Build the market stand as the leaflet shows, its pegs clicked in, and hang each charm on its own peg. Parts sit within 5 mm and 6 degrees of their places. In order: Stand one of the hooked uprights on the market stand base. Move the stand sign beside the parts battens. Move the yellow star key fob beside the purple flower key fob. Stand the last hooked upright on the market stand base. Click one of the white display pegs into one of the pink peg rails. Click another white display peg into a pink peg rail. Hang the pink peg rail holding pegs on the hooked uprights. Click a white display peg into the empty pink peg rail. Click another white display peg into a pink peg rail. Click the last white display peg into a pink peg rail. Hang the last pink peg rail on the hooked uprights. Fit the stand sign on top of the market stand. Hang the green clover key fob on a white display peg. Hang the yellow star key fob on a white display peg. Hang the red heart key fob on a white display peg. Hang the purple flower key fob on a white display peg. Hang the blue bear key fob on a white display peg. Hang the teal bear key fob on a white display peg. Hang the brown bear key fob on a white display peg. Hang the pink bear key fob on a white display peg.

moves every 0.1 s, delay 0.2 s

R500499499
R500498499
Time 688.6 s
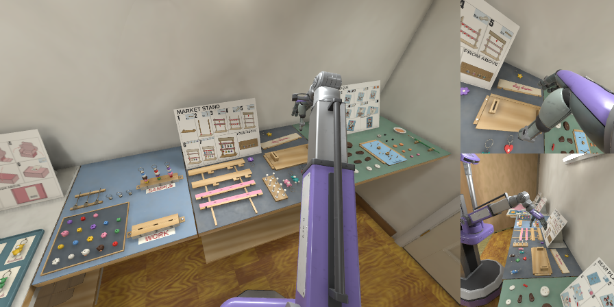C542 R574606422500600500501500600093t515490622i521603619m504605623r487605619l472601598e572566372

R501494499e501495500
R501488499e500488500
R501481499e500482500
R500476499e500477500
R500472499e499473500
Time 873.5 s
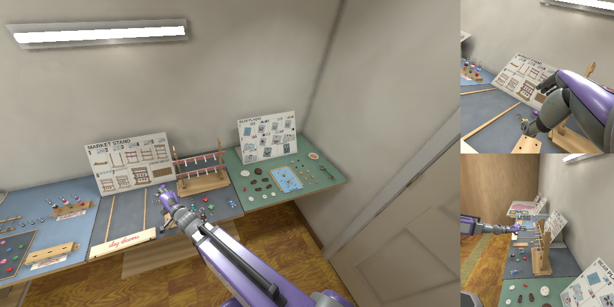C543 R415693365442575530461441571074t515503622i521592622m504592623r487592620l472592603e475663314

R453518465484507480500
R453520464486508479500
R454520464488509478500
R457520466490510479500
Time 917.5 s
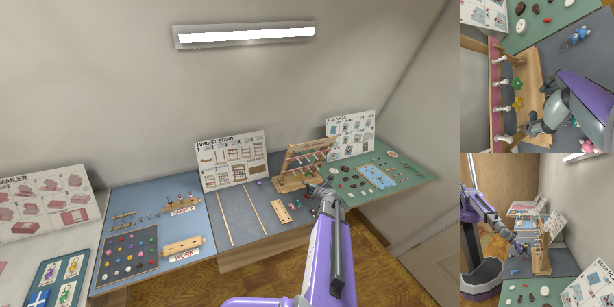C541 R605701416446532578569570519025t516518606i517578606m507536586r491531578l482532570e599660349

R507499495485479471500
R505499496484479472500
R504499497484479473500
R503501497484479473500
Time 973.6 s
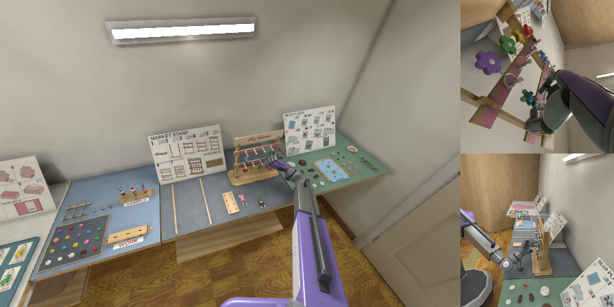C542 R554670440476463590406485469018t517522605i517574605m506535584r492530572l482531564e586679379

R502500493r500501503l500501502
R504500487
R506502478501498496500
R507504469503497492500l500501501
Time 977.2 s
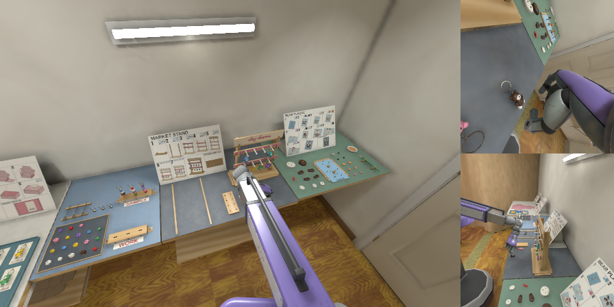C542 R542707383514591461594500534018t517522604i517574605m506536586r492532578l482532570e515652363

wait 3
R500504500501499500500
R499509502
R497517506
R496522508501499500500
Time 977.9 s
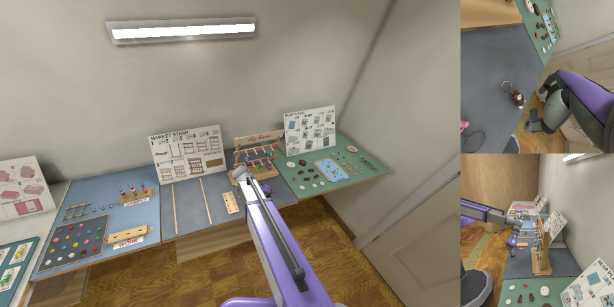C542 R542707383514591462594500535018t517522604i517574605m506536586r492532578l482532570e515652363

R497523507
R499520503
R500516501
R500511500
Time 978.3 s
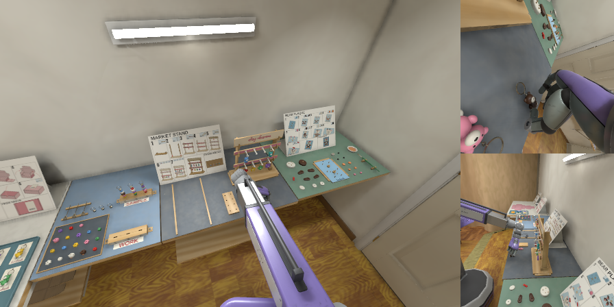C542 R540716386515592463593500536018t517522604i517574605m506536586r492532578l482532570e514660366

R500506499
hold
hold
hold
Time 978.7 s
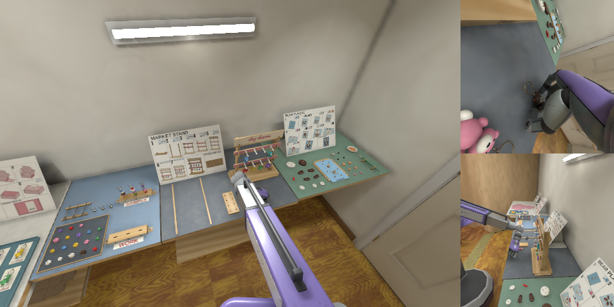C542 R540719386515592463593500536018t517522604i517574605m506536586r492532578l482532570e514663366

Rt500503500i500496500
Rt500505500i500495500
Ri500495500
Ri500495500
Rt500502499i500495499
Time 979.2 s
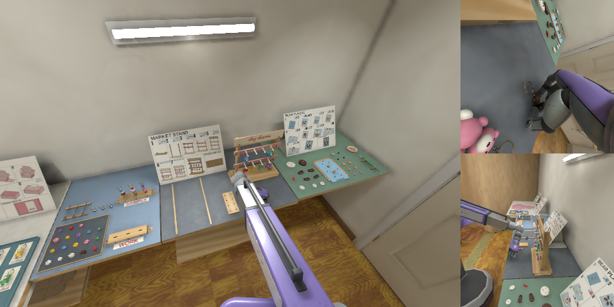C542 R540719386515592463593500536013t517525605i517570605m506536586r492532578l482532570e514663366

Rt501502499i501495499
Rt501503500i501495499
Rt500503500i500495499
Rt500501500i499500500
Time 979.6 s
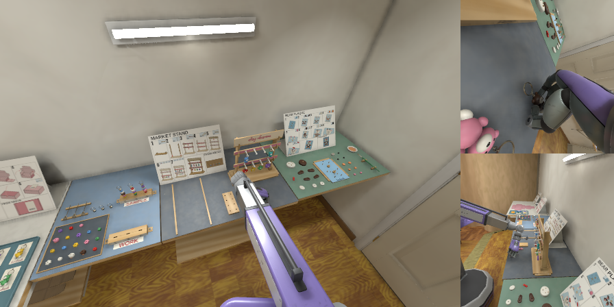C542 R540719386515592463593500536006t518529604i518564605m506536586r492532578l482532570e514663366

Rt500501499i500498499m500500499r500499499
Rt501503498i501496498m500498496r500499496l501499497
Rt500504498i501494497l502499496
R501499499t500506498i501493497m500498496r500499496
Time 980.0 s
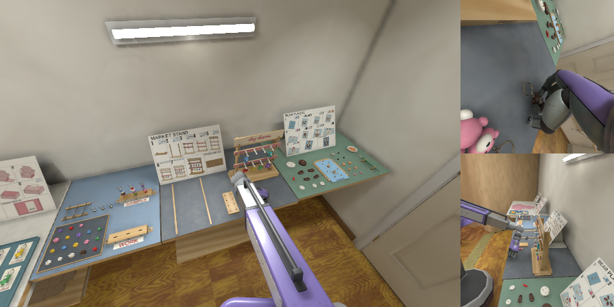C542 R540719386515592463593500536005t518530604i518563605m506536586r492532578l482532570e514663366

R501497499m500498496r500499496l502499496
R502493501501499503500t500504499i501494498m500499496r500499496l501499496
R502488503504498506500t500501499i501496498m500499496r500499496l501499496
R504483507507496511500i501496498m500499496r500499496
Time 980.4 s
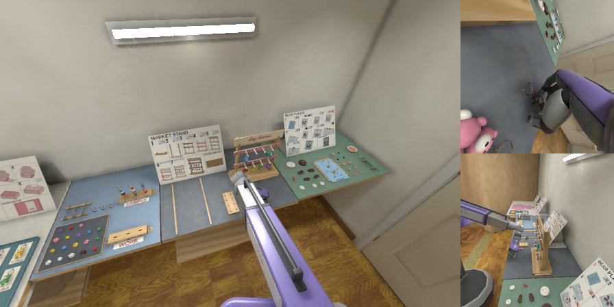C542 R540719386515592463593500536001t518531604i518562605m506534580r492530573l483531565e514662366

R506480510510495516500r500499496l500501499
R507480512513493520500m500500498
R508480514515493522500t499502499
R508480514517493523500t500503498i501495497m500500498r499500497l501500500
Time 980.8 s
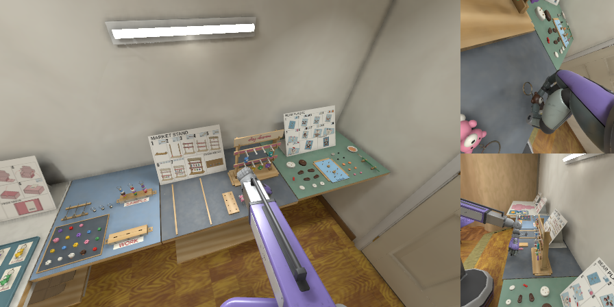C542 R541712390501596472590511542001t518531604i519562605m507533576r492529569l483530561e520654363

R509480515518493523500t500504498i501494497m500500497l501500499
R509481515519493522500i501493497m500500497r500500496l501500498
R509482516520494521500t499505497i501492496m500500497r500500496l500500498
R509483515521494520500m500500497r500500496
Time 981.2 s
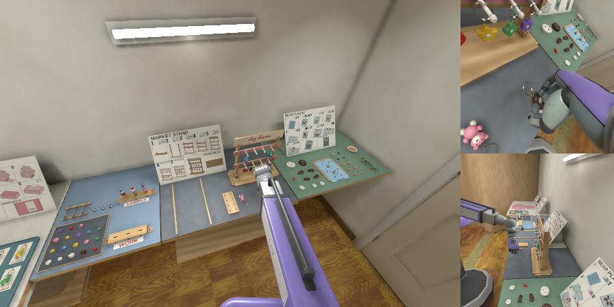C542 R543704398470595495578528556001t518532604i519562605m507533573r492529567l483531559e539643354

R509484515522495519500l500500499
R509484515523497517500
R508485515524499516500
R507485515526501514500
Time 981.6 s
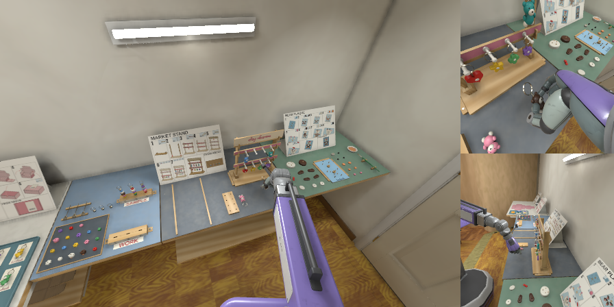C542 R545697404449585514567529568001t518532604i518562605m507533570r492529564l482531557e550642349

R507485516527504513500
R505484517527508510500
R504483518526511508500
R502485516522513505500
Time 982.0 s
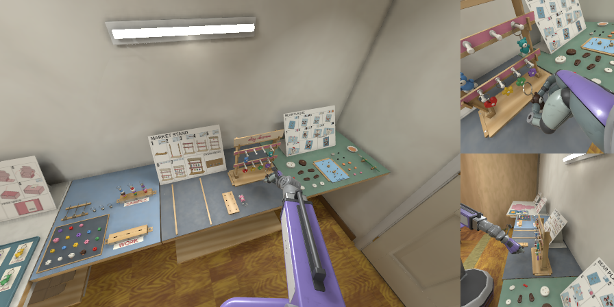C542 R547690412436565541565517575000t518532604i518562605m507533570r492529564l482531557e558647343

R501489513517513503500
R500490510512512502500
R499491510509512501500
R497488513508515501500
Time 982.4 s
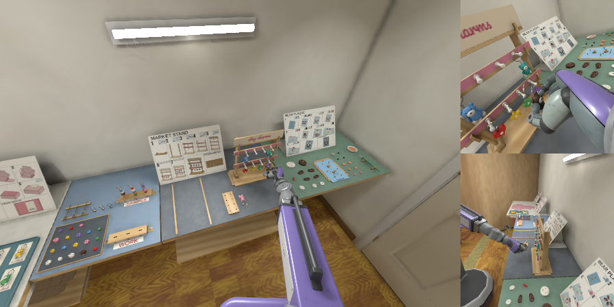C542 R548684419441548566575502566000t518532604i518562605m507533570r492529564l482531557e555653340

R494483516507519501500
R493480517505521502500
R493483515500520502500
R494487512498515502500
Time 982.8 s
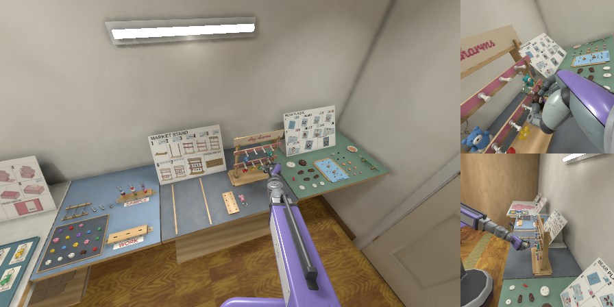C542 R547678425457540581588497548000t518532604i518562605m507533570r492529564l482531557e546654343

R495491508498510502500
R497496503499505501500
R499499501
hold
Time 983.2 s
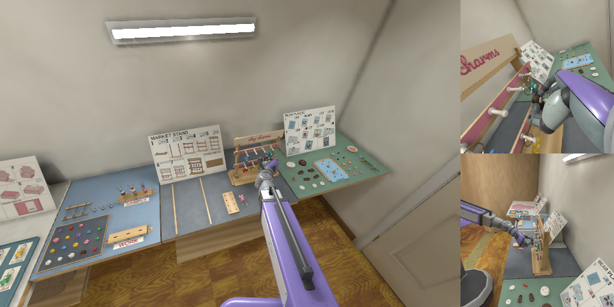C542 R545673430471540587595500531000t518532604i518562605m507533570r492529564l482531557e536649349

R501500499
hold
hold
hold
R500501502501499502500
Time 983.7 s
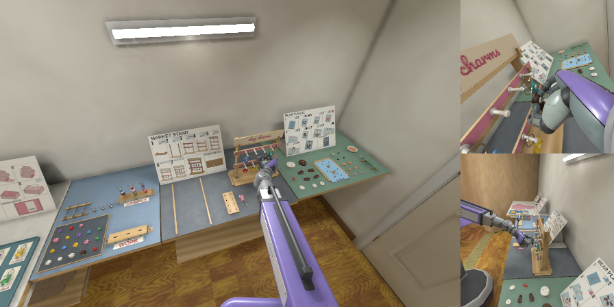C542 R545673430472541587595500530000t518532604i518562605m507533570r492529564l482531557e534649349

R500501505501497503500
R498502509501497504500
R497501512501498503500
R496502513
R497502511
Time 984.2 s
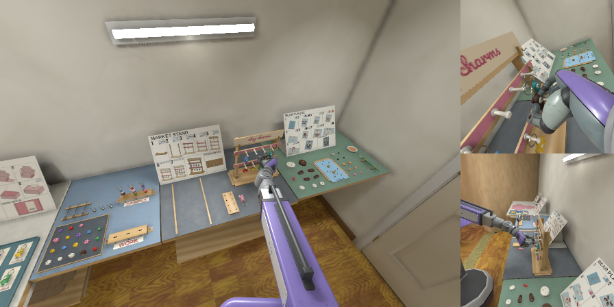C542 R544673432469539587594503533000t518532604i518562605m507533570r492529564l482531557e536649351

R498502507
R499502504
hold
hold
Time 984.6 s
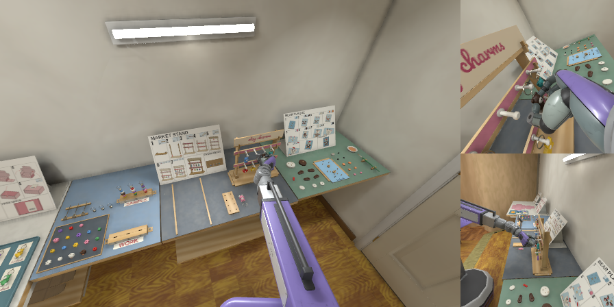C542 R543674437467538587594504534000t518532604i518562605m507533570r492529564l482531557e535650356

hold
Rt500503498i501494497l501500500
Rt500501499i500498499
Rt500499500i500501500r500500501l500500501
Rr500500501l500500501
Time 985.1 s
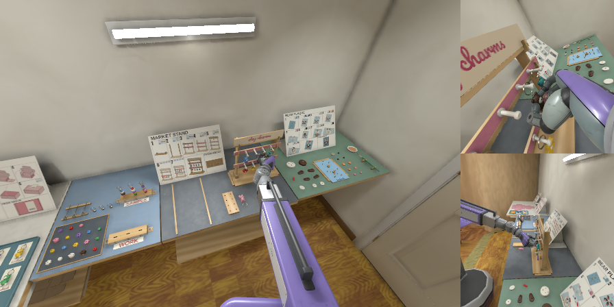C542 R543674437467538587594504534000t518532604i518562605m507533570r492529564l482531557e535650356

Rt500499500r500500499
Rt500499500i500501500r500500499
Rt500496500i500503500
R501500499t499494501i499504500
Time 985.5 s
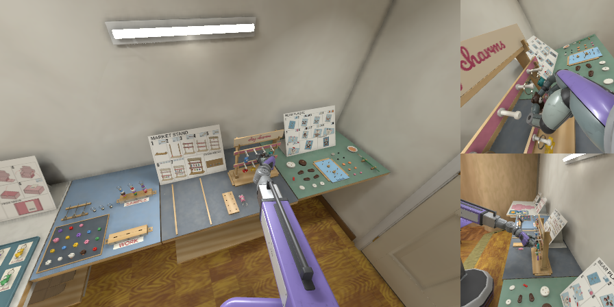C542 R543674437467538587594504534003t518531604i518564605m507533570r492529565l482531557e535650356

Rt499496500m500500501r500500501
Rt500499499m500501508r500500503l500500506
Rt500501499m500502509r499502509l500500505
Rm500502509l500501509
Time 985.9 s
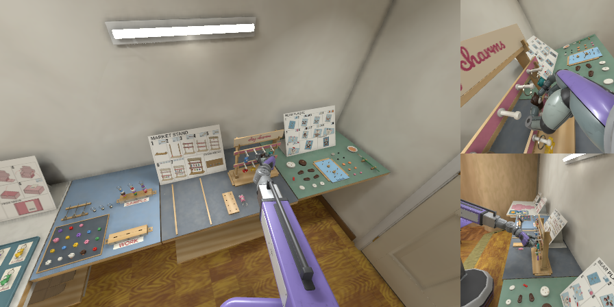C542 R543674437467538587594504534010t517526604i517568605m507533571r492529565l482531558e535650356

R501500497m500503505r499501506l500501505
R503500491m500501503r500501503
R505500484m500501503r500501503l500501502
R508500475r500501503l500501502
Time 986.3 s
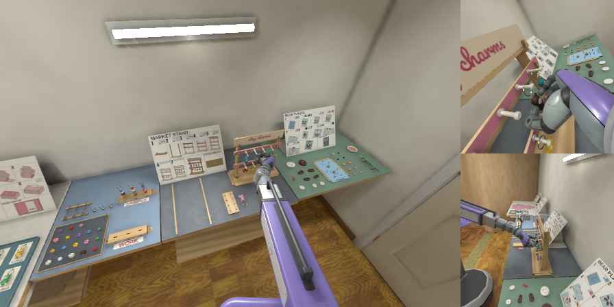C542 R543674437467538587594504534010t517527604i517569605m507535581r491530574l482531566e535650356

R510500470m500501503l500501504
R509500472
R506500480m499501502
R504501490m499500502
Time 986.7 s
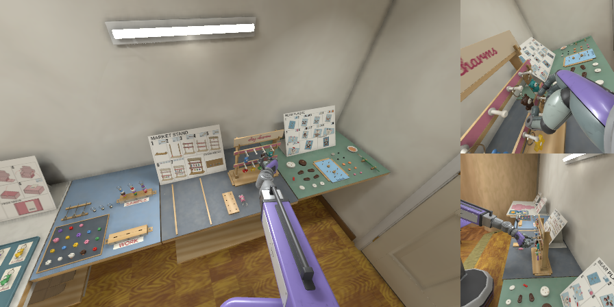C542 R545674429468538587594504534011t517527604i517569605m507536583r491531577l482532568e537650348

R502501496
hold
Rm500500501
hold
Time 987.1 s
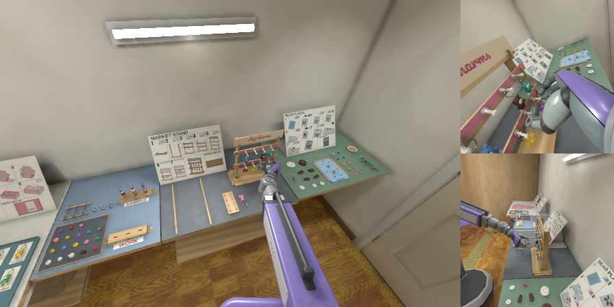C542 R547674424467538587594504534011t517527604i517569605m506536586r491532578l482532570e538650343

Rt501500501i500501502
Rt501495507i498509509
Rt501482515i498521514
Rt500471516i498528511
Rt499470510i500522504
Rt499482503i501514499
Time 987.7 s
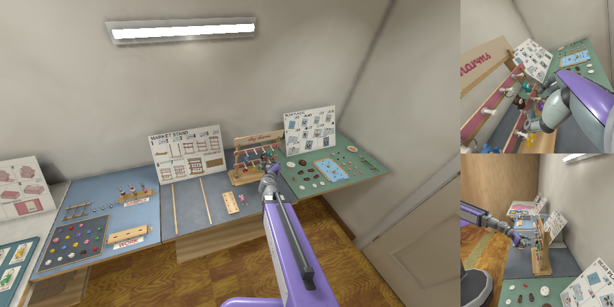C542 R547674424467538587594504534030t518515615i515584618m506536587r491532578l482532570e538650343

Rt499491500
Ri500503499
Rt498498500
R501500499500499499500t498505500i500497501
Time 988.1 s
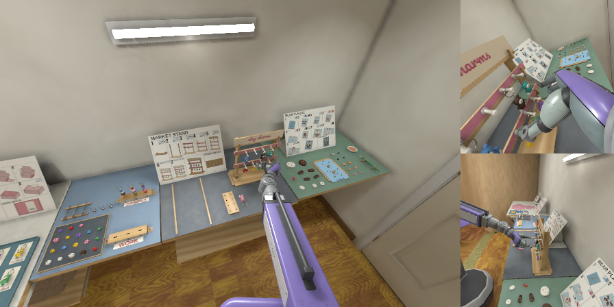C542 R547674424467538587594504534063t517491622i516603619m506536587r491532578l482532570e538650343

R501500499499497497500t499509500i500494502
R502501498498492492500t499511500i500491502
R502501498498487486500t499511500i499490502
R502501497498482481500t499511500i499491502
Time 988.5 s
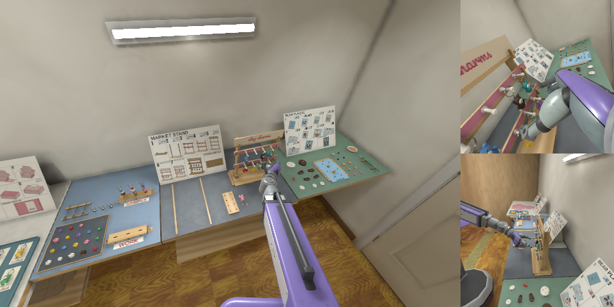C542 R547674424466540585593502536055t516497622i516599620m506536587r491532578l482532570e539650343

R501502496498479478500t500511500i500496501
R499503495499477476500t500509500i500495501
R497504494500476476500t500506500i500493501
R495505492500475477500t500504500i500490501
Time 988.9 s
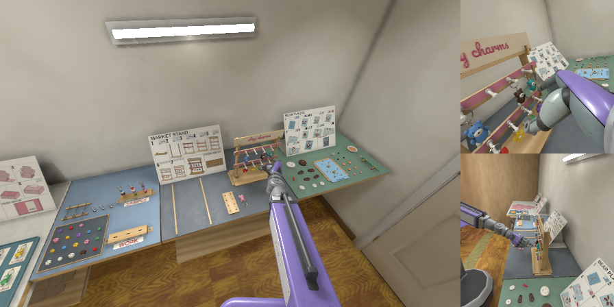C542 R547675422458554573576477561036t515512622i515589622m506536587r491532578l482532570e547650341

R493507491501474477500t500504500i500489500
R491508489502473477500t500504500i500490500
R489509489503471477500t500504500i500498500
R487510488504470478500t500505500i500497500
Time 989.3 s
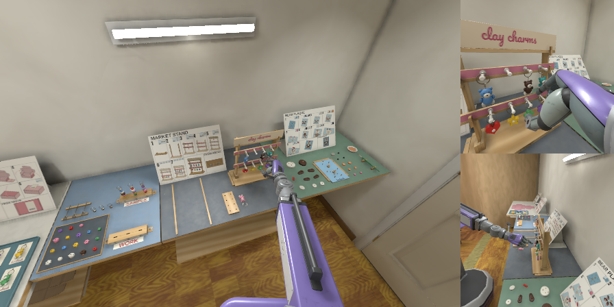C542 R544678420455566560546459579025t515517622i515578623m506536587r491532578l482532570e553650341

R486511487504470478500t500497500i500496500
R484511486505469479500t501502499i501490499m500499497r500499497l501500498
R483512486505468479500t500498500i499499500m501500500r500500499l500500501
R482513486506468480500t500503500i499502500m500500501
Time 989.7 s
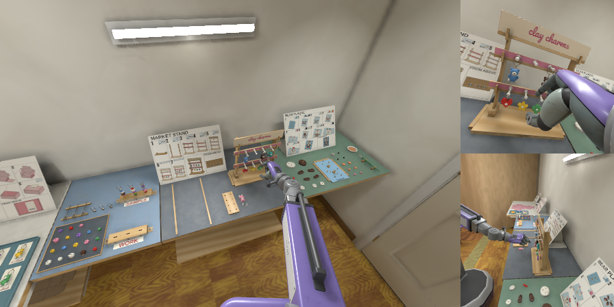C542 R539682415456577546498448585021t515519622i515573623m506536587r491532578l482532570e559651342

R480513486507468481500t500503500i499500500m500500501l500500501
R480513486507468481500t500503500i500501500l500500501
R480514487507468481500t500501500
R479515487507468481500i500502500
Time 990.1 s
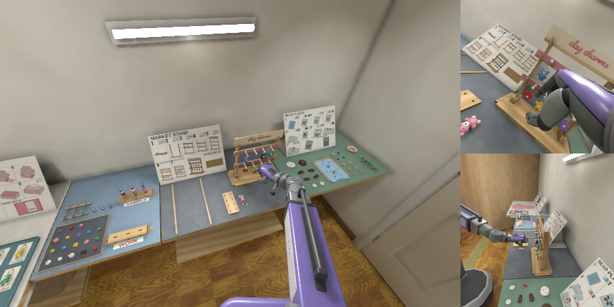C542 R532687409461585536450448569017t515522622i515571623m506536587r491532578l482532570e563651347

R479515488507468482500
R479515488507468482500
R480516489507468481500
R480516490508468481500
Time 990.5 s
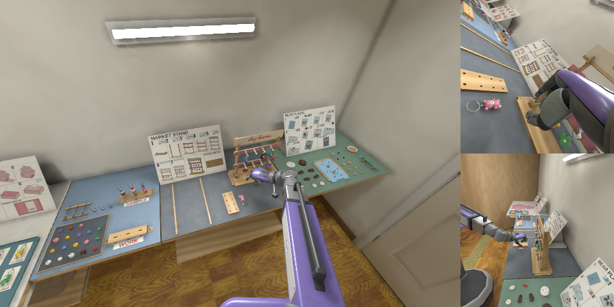C542 R524693404470590531415460535017t515522622i515573623m506536587r491532578l481532570e561651355

R480516491508468481500
R481515491507470482500
R484513492506474484500
R488510494505479488500
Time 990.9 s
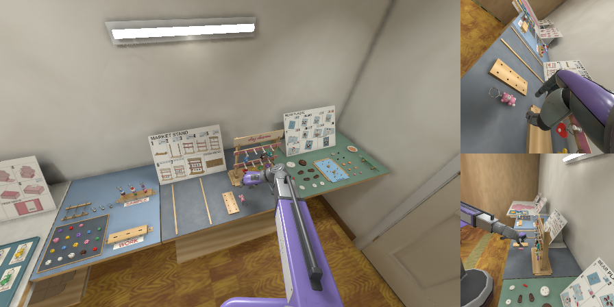C542 R517699400481593530402483491017t515522622i515573623m506536587r491532578l481532570e553650363

R492507496503486492500
R496504498502492495500
hold
hold
